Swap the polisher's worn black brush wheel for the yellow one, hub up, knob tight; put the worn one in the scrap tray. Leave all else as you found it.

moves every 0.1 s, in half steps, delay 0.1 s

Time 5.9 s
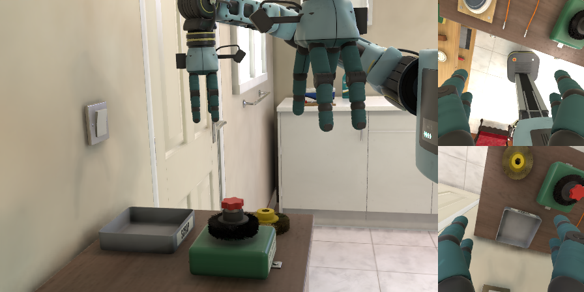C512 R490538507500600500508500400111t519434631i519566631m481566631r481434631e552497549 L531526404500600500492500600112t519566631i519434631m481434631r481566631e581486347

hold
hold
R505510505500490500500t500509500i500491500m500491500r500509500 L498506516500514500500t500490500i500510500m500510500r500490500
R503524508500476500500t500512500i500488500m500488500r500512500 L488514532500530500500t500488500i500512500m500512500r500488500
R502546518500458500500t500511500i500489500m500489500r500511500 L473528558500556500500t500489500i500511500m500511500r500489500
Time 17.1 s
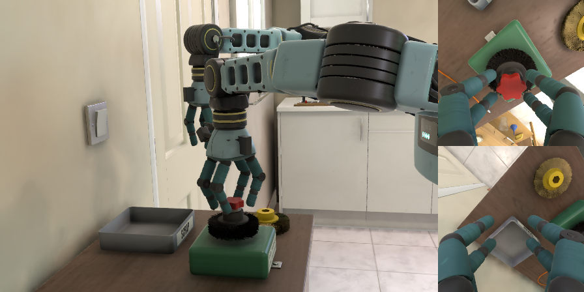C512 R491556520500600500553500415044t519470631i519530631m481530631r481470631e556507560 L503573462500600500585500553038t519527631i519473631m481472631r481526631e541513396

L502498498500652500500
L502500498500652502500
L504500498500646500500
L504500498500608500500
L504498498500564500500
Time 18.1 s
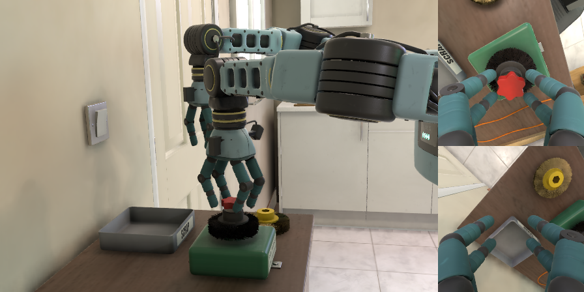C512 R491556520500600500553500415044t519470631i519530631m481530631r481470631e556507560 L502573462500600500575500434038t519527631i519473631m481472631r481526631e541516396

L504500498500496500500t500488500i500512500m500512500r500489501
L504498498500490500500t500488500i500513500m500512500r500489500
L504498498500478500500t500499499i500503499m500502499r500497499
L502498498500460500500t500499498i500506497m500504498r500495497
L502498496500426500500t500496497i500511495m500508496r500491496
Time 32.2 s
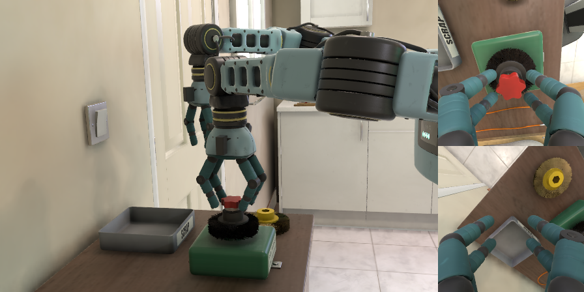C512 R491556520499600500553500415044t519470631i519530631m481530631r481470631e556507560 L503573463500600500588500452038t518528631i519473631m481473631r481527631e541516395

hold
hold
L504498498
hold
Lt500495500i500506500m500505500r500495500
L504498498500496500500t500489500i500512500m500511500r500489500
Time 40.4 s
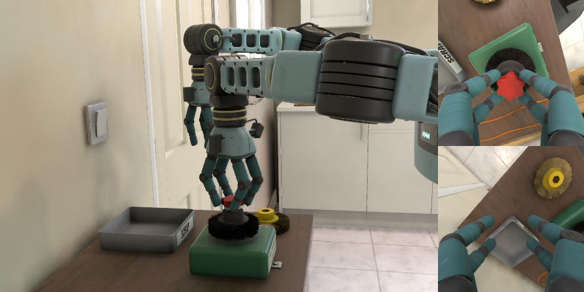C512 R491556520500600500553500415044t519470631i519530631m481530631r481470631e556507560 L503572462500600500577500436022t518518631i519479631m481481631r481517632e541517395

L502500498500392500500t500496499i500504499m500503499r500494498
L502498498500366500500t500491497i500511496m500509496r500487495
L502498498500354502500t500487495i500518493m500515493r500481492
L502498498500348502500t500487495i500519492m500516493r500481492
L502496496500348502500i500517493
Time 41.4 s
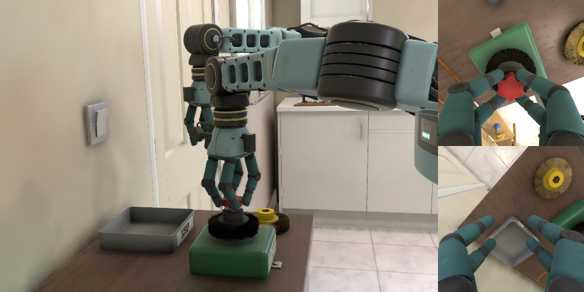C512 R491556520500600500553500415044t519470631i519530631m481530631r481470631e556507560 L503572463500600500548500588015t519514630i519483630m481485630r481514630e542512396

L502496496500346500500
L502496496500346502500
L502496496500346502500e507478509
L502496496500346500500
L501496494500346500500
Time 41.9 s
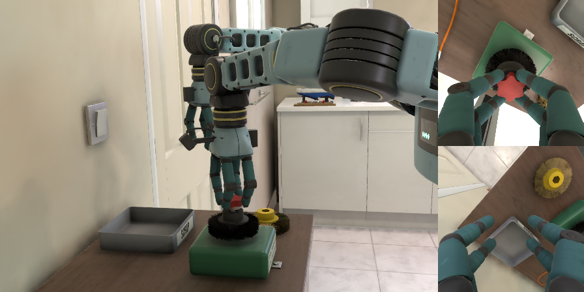C512 R491556520500600500553500415044t519470631i519530631m481530631r481470631e556507560 L503572463500600500460500592015t519514630i519483630m481485630r481514630e542509397

L501496494502346500500
L501494494500346502500
L503494494500346500500
L504494496500346500500
L504494496500346500500e512476517
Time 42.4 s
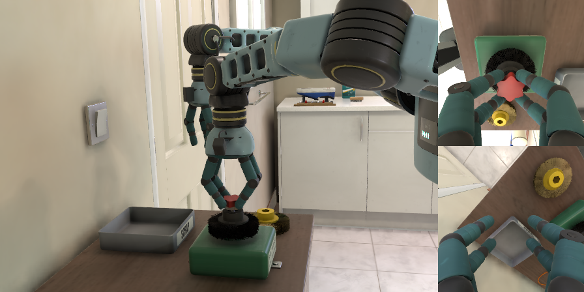C512 R491556520500600500553500415044t519470631i519530631m481530631r481470631e556507560 L502572463500600500401500515015t519514630i519483630m481485630r481514630e544505398

L504492496500346500500
L504492496500346500500
L504492496500346500500
L504490496500346502500
L504490496500354502500
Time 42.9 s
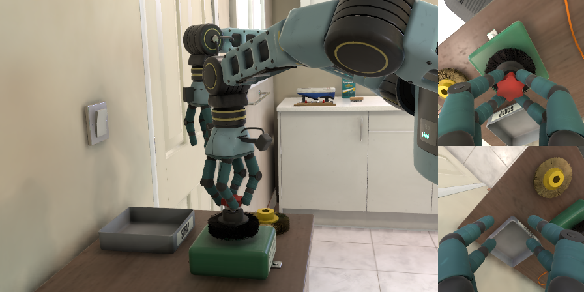C512 R491556520500600500553500415044t519470631i519530631m481530631r481470631e556507560 L502572463500600500435500424015t519514630i519483630m481485630r481513630e546501401

L504496498502392500500
L502498498502436500500
hold
L502498498500490500500
Lt499494498i501511496m501510496r501490496
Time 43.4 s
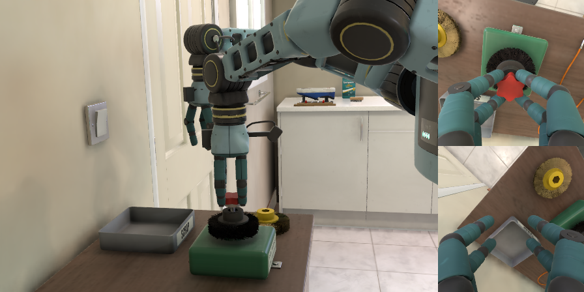C512 R491556520500600500553500415044t519470631i519530631m481530631r481470631e556507560 L502571463500600500496500400014t519514630i519483630m481485630r481513630e548498402

Li501511496m501510496r501490496
R504498496 L504496498i501511496m501510496r501489496
R508500479 L504480498i501511496m501510496r501489496
R511504458 L501462492
R519508425 L496450466
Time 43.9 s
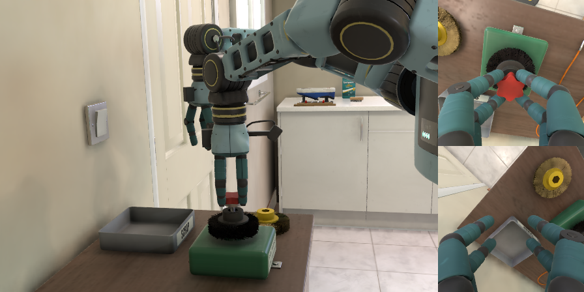C512 R491556519499600500553500415044t519470631i519530631m481530631r481470631e556507560 L503571463500600500498500400015t519514630i519483630m481485630r481514631e548497403

R524512398 L487446437
R530514378 L478458402
R531516366e459480444 L470470379
R532518363 L466482365
R533518365 L466488361
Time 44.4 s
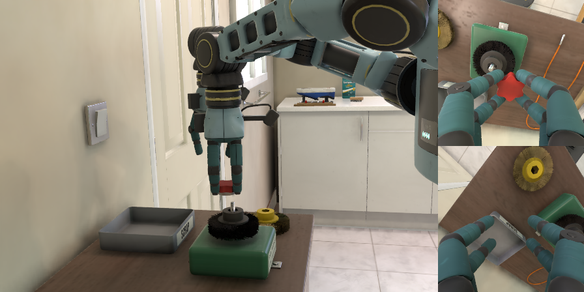C512 R495559501499600500553500415044t519470631i519530631m481530631r481470631e551505554 L499562451500600500498500400015t519514630i519483630m481485630r481514631e549493393

R533520371 L466490361t499492497i501513495m501512495r501487495
R532520375 L468490361t499491497i501515494m501514494r501485494
R530524382 L466492361i501515494m501514494r501485494e516504430
R527530390 L468492365t499490496i501516493m501515493r501484493e515508438
R525540406 L472494384i501516493m501515493r501484493e510516446
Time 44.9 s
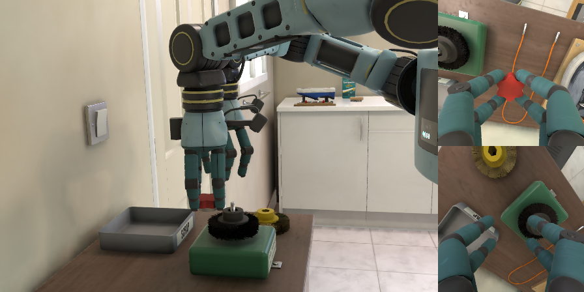C512 R500563477499600500553501415044t519470631i519530631m481530631r481470631e543502540 L492560425500600501498501400015t519514630i519483630m481485630r481514631e552493377

R519548425 L480494412i501516493m501515493r501484493e505522455
R514552450 L488496447i501516494m501515494r501484493e499520472
R509552473 Li501516494m501515494r501484493
R505548489 Li501516494m501515494r501484493
R504542500 Li501516494m501515494r501484493
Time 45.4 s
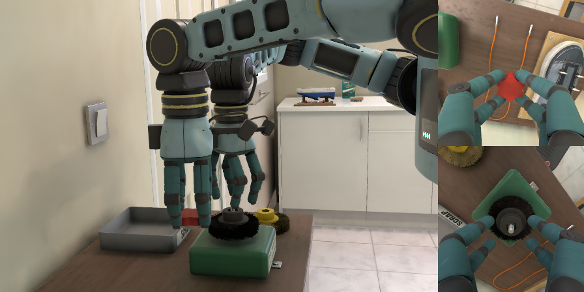C512 R503571463500600500553500415044t519470631i519530631m481530631r481470631e538504530 L488560408500600500498500400014t519514630i519483630m481486630r481514631e553495368

R504528502 Li501516494m501515494r501484494
R502516502 L504498500i501516494m501515494r501484494
Li501516494m501515494r501484494
Li501516494m501515493r501484493
Lt499491497i501516494m501515493r502484493
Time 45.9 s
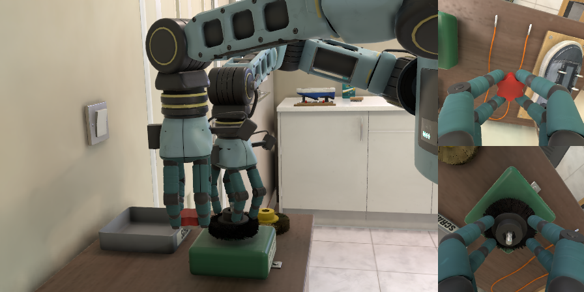C512 R503577462500600500553500416044t519470631i519530631m481530631r481470631e537506530 L488560408500600500498500400014t519514630i519483630m481485630r481513631e553495368

Li502516494m502515494r502484493
Lt499492497i502513495m502512495r502487494
Lt499494498i502511496m502510496r502489496
L502498502i502511496m502510496r502489496
R502500502 L502498504i502511496m502510496r502489496
Li502511496m502510496r502489495
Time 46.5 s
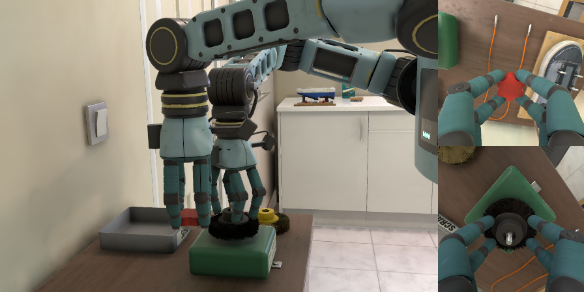C512 R503577462500600500553500415044t519470631i519530631m481530631r481470631e537506530 L488559408500600500498500400015t519514631i519483630m481485630r481514631e553495368

Li502511496m502510496r502489495
Li502511496m502510496r502489495
Li502511496m502510496r502489496
Li502511496m502510496r502489496
Li502511496m502510496r502489496
R502498502t500512500i500488500m500488500r500512500 Li502511496m502510496r502489496
R498498500 Li502511496m502510496r502489496
Rt500513500i500488500m500488500r500512500 Li502511496m502510496r502489496
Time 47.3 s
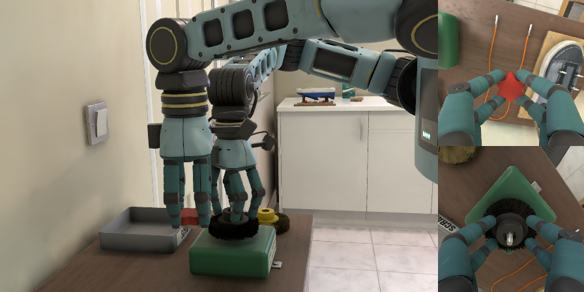C512 R503577463500600500553500415028t519478632i519523631m481523631r481477631e537506530 L488559408500600500498500400015t519514631i519483630m481485630r481514631e553495368

Rt500506500i500495500m500495500r500505500 Li502511496m502510496r502489496
Rt500505500i500495500m500495500r500499500 Li502511496m502510496r502489496
Rt500502499i500498499m500499499r500502499 Li502511496m502510496r502489496
R502488500t500506497i500492497m500492497r500510497 Li502511496m502510496r502489496
R502470502t500510496i500486495m500487495r500517494 Li502511496m502510496r502489496
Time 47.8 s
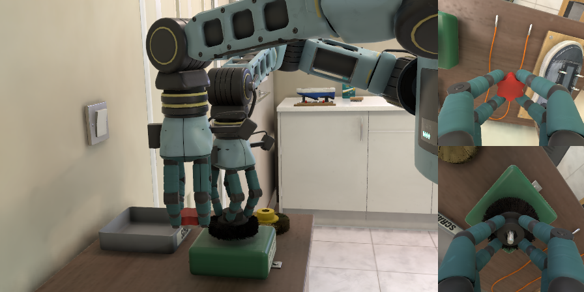C512 R503577463500600500553500415016t519485631i519518631m481517631r481481631e537506530 L488559408500600500498500400015t519514631i519483630m481485630r481514631e553495368

R502446502t500508497i500487495m500488496r500515495 Li502511496m502510496r502489496
R502424500 Li502511496m502510496r502489496
R493416507 Li502511496m502510496r502489496
R477420523i500487495m500488495 Li502511496m502510496r502489496
R453440544t500508497i500485494m500486494r500516494 Li502511497m502510496r502489496
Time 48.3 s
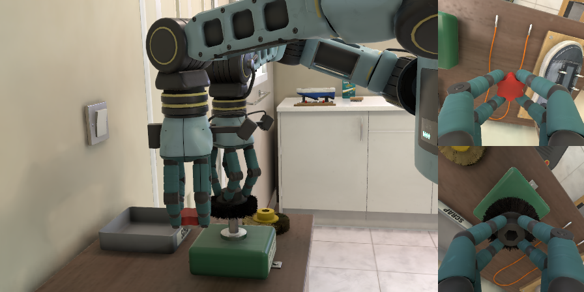C512 R502566463499600500553500415013t519487630i519517631m481516630r481482631e538503530 L488559408500600500498500400015t519514631i519483630m481485630r481514631e553495368

R429470565t500509496i500484493m500484493r500517493 Li502511497m502510496r502489496
R409494579i500483493r500518492 Li502511496m502510496r502489496
R400510588 Li502511496m502510496r502489496
R398518590r500518493 Li502511496m502510496r502489496
R400524590 Li502511496m502510496r502489496
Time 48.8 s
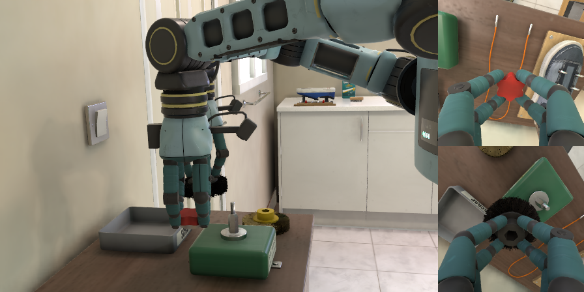C512 R487562476500600499553499415012t519487630i519516630m481516630r481482631e539504533 L488560409500600500498500400015t519514631i519483630m481485630r481514631e553495368

R405532586 Li502511496m502510496r502489496
R411542581 Li502511496m502510496r502489496
R420554572502500502500 Li502511496m502510496r502489496
R431566562 Li502511496m502510496r502489496
R444570551 Li502511496m502510496r502489496
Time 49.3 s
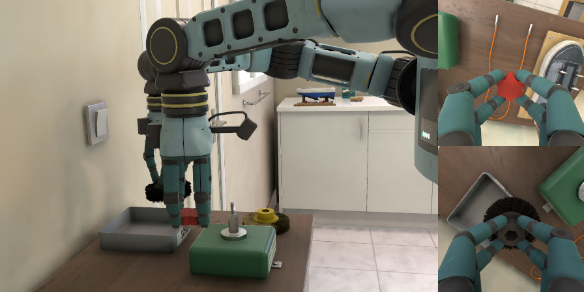C512 R469569491501600499553499415012t519487630i519516630m481516630r481482631e536511531 L488559409500600500498500400015t519514631i519483630m481485630r481514631e553495368

R460564537 Li502511496m502510496r502489496
R475550525 Li502511496m502510496r503489496
Li503511496m502510496r503489496
Li503511496m503510496r503489496
Li503511496m503510496r503489496
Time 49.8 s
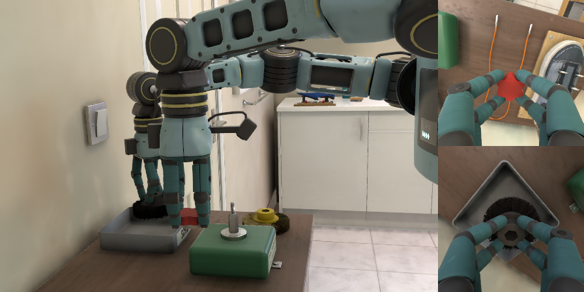C512 R462579497500600500553500415012t519487630i519516630m481516630r481482631e533518527 L488559409500600500498500400015t519514631i519483630m481485630r481514631e553495368

Li503511496m503510496r503489496
R504500500 Li503511496m503510496r503489496
Li503511496m503510496r503489496
Li503511496m503510496r503489496
Li503511496m503510496r503489496
Li503511496m503510496r503489496
R506498497 Li503511496m503510496r503489496
Li503511496m503510496r503489496
Li503511496m503510496r503489496
R504498500 Li503511496m503510496r503489496
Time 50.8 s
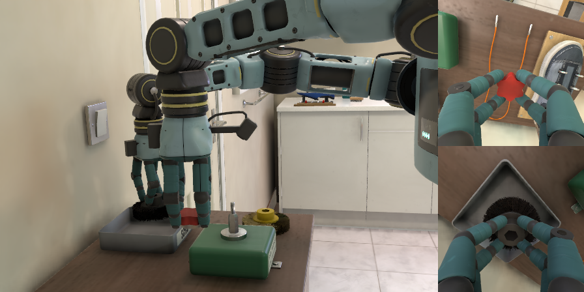C512 R462580497500600500554500416012t519487630i519516630m481516630r481482631e533518527 L488559409500600500498500400015t519514631i519483630m481485630r481514631e553495368

Li503511496m503510496r503489496
Li503511496m503510496r503489496
R504500500 Li503511496m503510496r503489496
R504516500t499508497i501483493m501483493 Li503511496m503510496r503489496
R504532500 Lt499493497i503511496m503510496r503489496
R504552500 Li503511496m503510496r503489496
R502560500 Li503511496m503510496r503489496
R504558502 Li503511496m503510496r503489496
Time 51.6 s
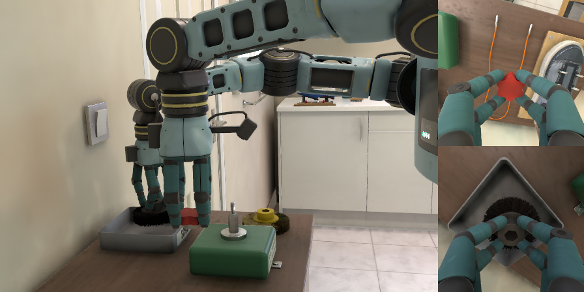C512 R462584497500600500553500416012t519487630i519516630m481516630r481482631e533520527 L488559409500600500498500400015t519514630i519483630m481485630r481514631e553495368

R504544502 Lt499493498i503512496m503510496r503489496
R504526502 Li503512496m503510496r503489496
R504512500 Li503512496m503510496r503489496
Li503511495m503510496r503489496
Li503511495m503510496r503489496
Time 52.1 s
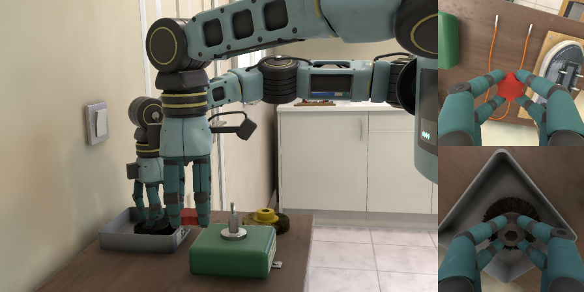C512 R462592497500600500553500415012t519487630i519516630m481516630r481482631e532524526 L488559409500600500498500400015t519514631i519483630m481485630r481514631e553495368

Li503511496m503510496r503489496
Li503511496m503510496r503489496
R502498500500500500500 Li503511496m503510496r503489496
Li503511496m503510496r503489496
Li503511496m503510496r503489496
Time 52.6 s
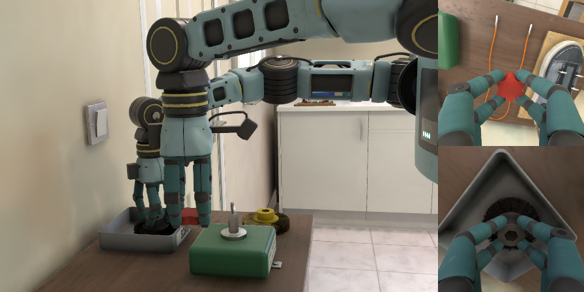C512 R462592497499600500553500415012t519487630i519516630m481516630r481482631e532524526 L488559409500600500498500400015t519514631i519483630m481485630r481514631e553495368

Li503511496m503510496r503489496
R504498500 Li503511496m503510496r503489496
Li503511496m503510496r503489496
Li503511496m503510496r503489496
Li503511496m503510496r503489496
Rt500507498i501485494m501484494r501518493 Li503511496m503510496r503489496
R504500500t500503499i500493497m500492497r500509497 Li503511496m503510496r503489496
R504502502t500500499i500501500m500501500r500499500 Li503511496m503510496r503489496
R504502502500500498500t500498500i500502500m500502500r500498500 Li503511496m503510496r503489496
R504502502t500496500i500504500m500504500r500496500 Lt499493497i503511496m503510496r503489496
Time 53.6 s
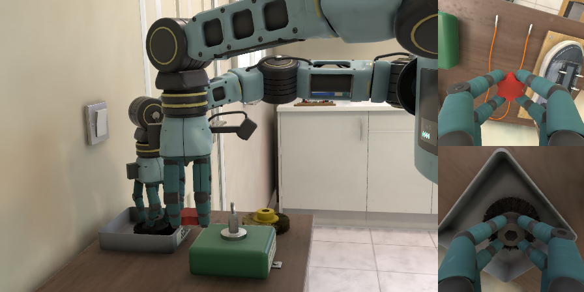C512 R462592497499600500553500415014t519487630i519517630m481517630r481481631e532524526 L488559409500600500498500400015t519514631i519483630m481485630r481514631e553495368

Rt500486500i500512500m500512500r500488500 Li503511496m503510496r503489496
R504500500t500483500i500516500m500516500r500486500 Li503511496m503510496r503489496
Rt500488500i500510500m500510500r500492500 Li503511496m503510496r503489496
Ri500504500m500504500 Li503511496m503510496r504489496
Li503511496m503510496r504489496
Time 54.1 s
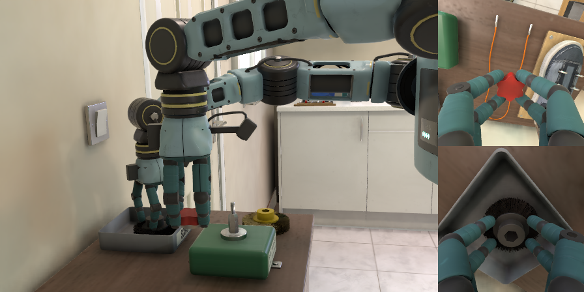C512 R462592497500600500553500415044t519470630i519531631m481531631r481469631e532524526 L488559409500600500498500400015t519514630i519483630m481485630r481514631e553495368

Rt500500501r500501500 Li503511496m503510496r504489496
Li503511496m503510496r504489496
Li503511496m503510496r504489496
R504484500 Li503511496m503510496r504489496
R504462500 Li503511496m503510496r504489496
R525444503 Li504511496m503510496r504489496
R555436506 Li504511496m503510496r504489496
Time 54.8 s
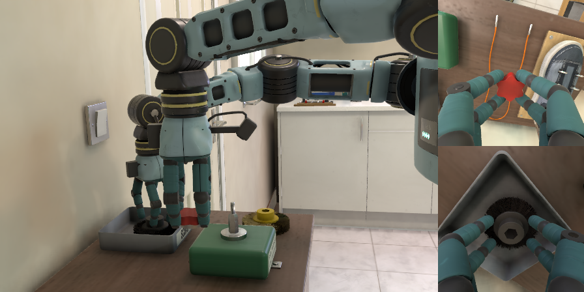C512 R462590497500600500553500415045t519469631i519531631m481531631r481469631e532524526 L488559409500600500498500400015t519514630i519483630m481485630r481514631e553495368

R594448509 Li504511496m503510496r504489496
R626466513 Li504511496m504510496r504489496
R647484515 Li504511496m504510496r504489496
R657494516 Li504511496m504510496r504489496
R661498515 Li504511496m504510496r504489496
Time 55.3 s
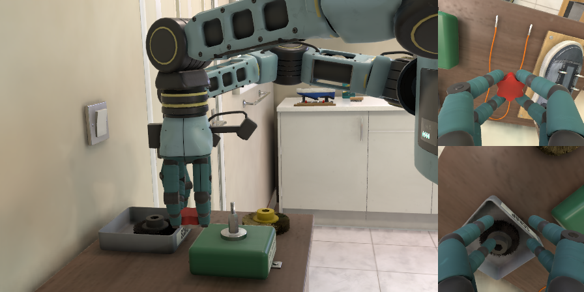C512 R480582499499600500553501415045t519469631i519531631m481531631r481469631e540515543 L488559409500600500498500400015t519514630i519483630m481485630r481514631e553495368

R661500513e575494590 Li504511496m504510496r504489496
R657502514e571500576 Li504511496m504510496r504489496
R650508513e570506568 Li504511496m504510496r504489496
R632512511e561512555 Li504511496m504510496r504489496
R608518508 Li504511496m504510496r504489496
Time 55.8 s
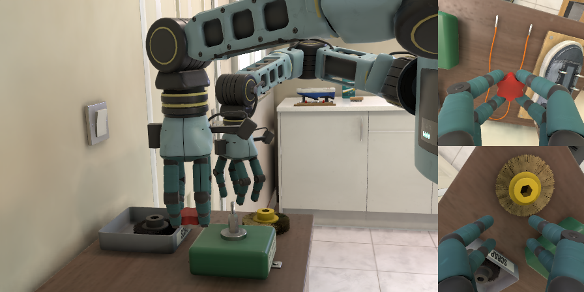C512 R509582502499600500553501415045t519469631i519531631m481531631r481469631e555514561 L488559409500600500498500400015t519514630i519483630m481485630r481514631e553496368

R575516505 Li504511496m504510496r504489496
Li504511496m504510496r504489496
L502500498i504511496m504510496r504489496
Li504511496m504510496r504489496
Li504511496m504510496r504489496
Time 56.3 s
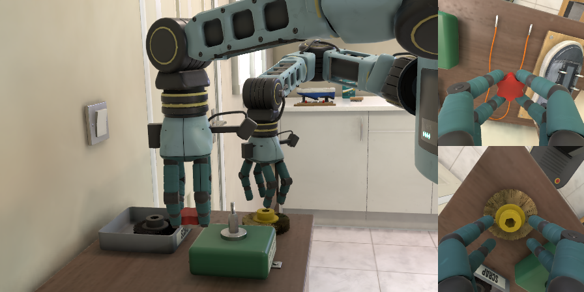C512 R520585503500600500553500415045t519469631i519531631m481531631r481469631e561516567 L488559409500600500498500400015t519514630i519483630m481485630r481514631e553496368

Li504511497m504510496r504489496
Li504511497m504510496r504489496
R504508500 Li504511496m504510496r504489496
R502524504 Li504512496m504510496r504489496
R502538504 Li504512496m504510496r504489496
R502544504 Li504511496m504510496r504489496
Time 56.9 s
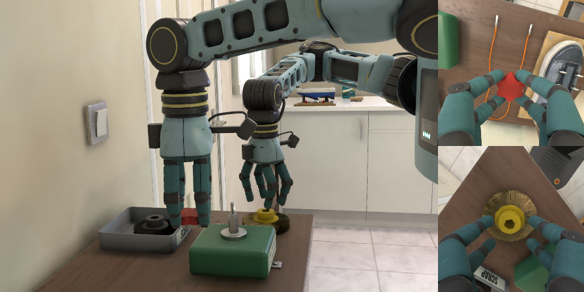C512 R521586503500600500553500415045t519469631i519531631m481531631r481469631e561517567 L488559409500600500498500400015t519514630i519483630m481485630r481514631e553496368

R502536502 Li504511496m504510496r504489496
R504522500 Li504511496m504510496r504489496
Li504511496m504510496r504489496
Li504511496m504510496r504489496
R502500498 Li504511496m504510496r504489496
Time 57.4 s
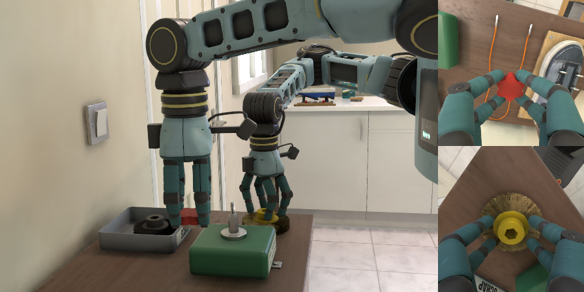C512 R521592504501600500553500415045t519469631i519531631m481531631r481469631e561519567 L488559409500600500498500400015t519514630i519483630m481485630r481514631e553496368

Li504511496m504510496r504489496
Rt500501500r500501500 Li504512496m504510496r504489496
Rt500512500i500489501m500489501r500512500 Li504512496m504510496r504489496
R500498500500500502500 Li504511496m504510496r504489496
Rt500513500i500488500m500488500r500512500 Li504511496m504510496r504489496
Rt500506500i500489500m500492500r500505500 Li504512496m504510496r504489496
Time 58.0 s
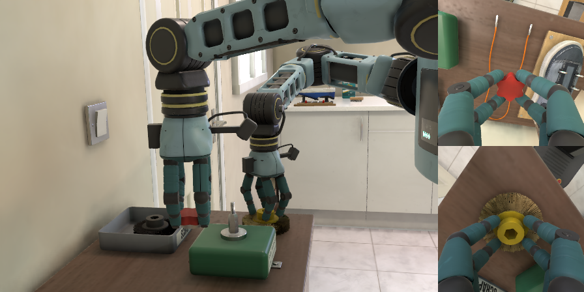C512 R521592504500600500553500415026t519480631i519523631m481522631r481479631e561519567 L488559409500600500498500400015t519514630i519483630m481485630r481514631e553496368

R502500498t500505500i500494500m500494500r500505500 Li504512496m504510496r504489496
Rt500502500i500498500m500498500r500502500 Li504512496m504511496r504489496
R502486498500502500500t500507497i500494497m500492497r500507497 Li504512496m504511496r504489496
R502464500500506500500t500511495i500487494m500486494r500513495 Li504512496m504510496r504489496
R502430498500510500500t499513494i500482492m500481492r500517493 Li504512496m504510496r504489496
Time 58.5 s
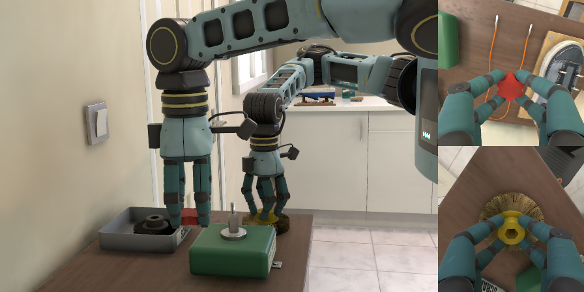C512 R520591504500600500553500415015t519485631i519517631m481518631r481485630e561519567 L488560409500600500498500400015t519514630i519483630m481485630r481514631e553496368

R501396494500516500500i500483493r500515494 Li504512496m504511496r504489496
R495374478500522500500e496452486 Li504512496m504511496r504489496
R487366461500528500500 Li504512496m504511496r504489496
R474380433500532500500t500511496 Li504512496m504511496r504489496
R461402406500534500500 Li504512496m504511496r504489496
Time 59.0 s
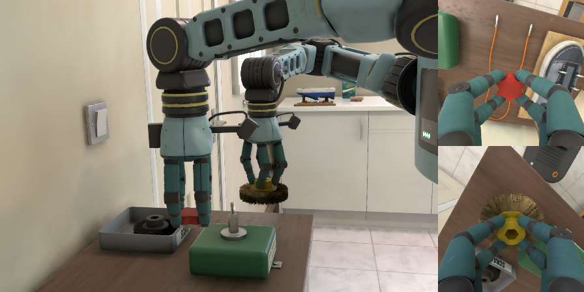C512 R519572501499600500542500409014t519485630i519516631m481517631r481485630e561513566 L488559409500600500498500400015t519514630i519483630m481485630r481514631e553496368

R452432383500534500500 Li504512496m504511496r504489496
R446460369500534500500 Li504512496m504511496r504489496
R446480363498532500500 Li504512496m504511496r504489496
R446492361498532500500 Li504512496m504511496r504489496
R451500377498526500500e442484380 Li504512496m504511496r504489496
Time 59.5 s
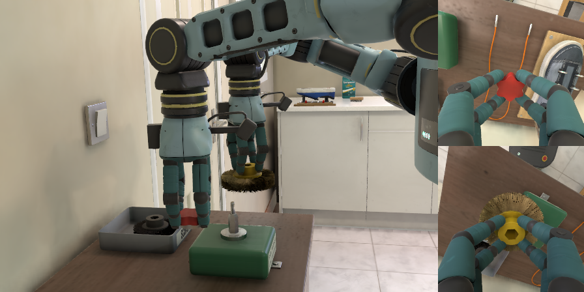C512 R508561476500600501519500402014t519485630i519516631m481517631r481485630e545502543 L488560408500600500498500400015t519514630i519483630m481485630r481514631e553496368

R462506400498518502500 Li504512496m504511496r504489496
R474508431498510502500 Li504512496m504511496r504489496
Li504512496m504511496r504489497
Li504512496m504511496r504489497
Li504512496m504511496r504489496
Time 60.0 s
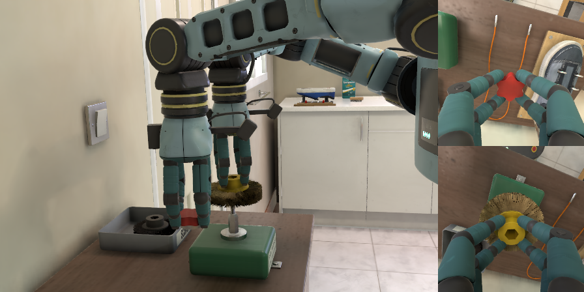C512 R503562463500600500511500401014t519485630i519516631m481517631r481485630e539501530 L488560408500600500498500400015t519514630i519483630m481485630r481514631e553495368

Li504512496m504511496r504489496
Li504512496m504511496r504489496
Li504512496m504511496r504489496
Li504512496m504511496r504489496
Li504512496m504511496r504489496
R500498502 Li504512496m504511496r504489496
Li504512496m504511496r504489496
Li504512496m504511496r504489496
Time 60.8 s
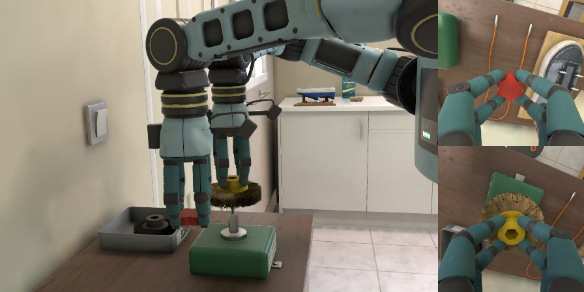C512 R502562462500600500511500401014t519485630i519516631m481517631r481485630e539501530 L488560408500600500498500400015t519514630i519483630m481485630r481514631e553495368

Li504512496m504511496r504489496
Li504512496m504511496r504489496
Li504512496m504511496r504489496
Li504512496m504511496r504489496
R504500500500498500500 Li504512496m504511496r504489496
R504506502500492500500 Li504512496m504511496r504489496
R504514502500486500500 Li504512496m504511496r504489496
R504524502500482500500 Li504512496m504511496r504489496
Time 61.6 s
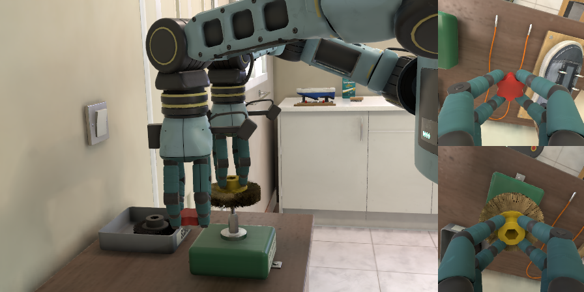C512 R502562463500600500512500401014t519485630i519516631m481517631r481485630e539501530 L488559408500600500498500400015t519514630i519483630m481485630r481514631e553495368

R504530502500482500500 Li504512496m504511496r504489496
R504534502 Li504512496m504511496r504489496
R502534502500492500500 Li504512496m504511496r504489496
R502534502 Li504512496m504511496r504489496
R502534502 Li504512496m504511496r504489496
